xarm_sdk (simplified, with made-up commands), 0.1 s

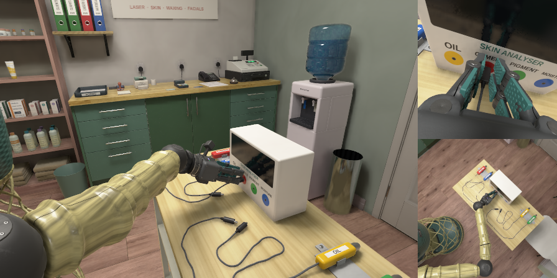R 847 114 77, 84 32 -45, 35 -94 0, 17. Camera 750 -568 483, 2 93 -37, 100 -3 -3
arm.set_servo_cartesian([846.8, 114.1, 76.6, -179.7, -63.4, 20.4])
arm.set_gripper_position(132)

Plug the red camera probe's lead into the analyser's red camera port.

arm.set_servo_cartesian([854.9, 117.0, 76.4, -179.8, -64.4, 20.5])
arm.set_gripper_position(3)
